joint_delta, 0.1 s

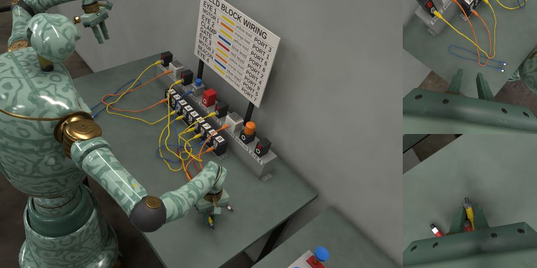R joints 88 88 -97 104 103 -97 154, 373 -549 865, -7 -23 -97, -96 26 0, 22. L joints 110 77 -73 118 150 -115 21, 411 311 1115, 16 -30 -94, -89 -45 -1, 32. Torso joints 287. Base. Camera -129 -950 1937, 49 50 -71, 79 -60 12

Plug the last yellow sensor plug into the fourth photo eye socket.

R496494499506498501512500 L500499500499500500500500 B500500500
